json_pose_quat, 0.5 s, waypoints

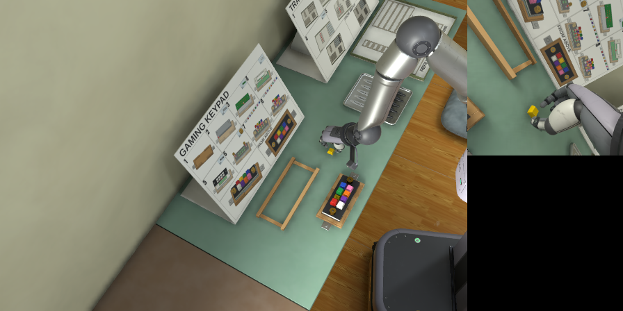R 433 -153 25, -6 -16 -98, 93 -38 0, 13, tips 13 22 104, 13 57 105, 5 37 60, -9 34 55. Base. Camera 462 664 1312, 17 -50 -85, -98 -16 -10
{"arm": {"position": [0.433, -0.153, 0.025], "rotation": [0.049, 0.827, 0.556, -0.072], "gripper": 0.013, "thumb": [0.013, 0.022, 0.104], "index": [0.013, 0.057, 0.105], "middle": [0.005, 0.037, 0.060], "ring": [-0.009, 0.034, 0.055]}, "base": [0.000, 0.000, 0.000]}

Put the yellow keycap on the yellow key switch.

{"arm": {"position": [0.433, -0.153, 0.031], "rotation": [0.013, 0.830, 0.558, -0.016], "gripper": 0.012, "middle": [0.005, 0.036, 0.062]}}
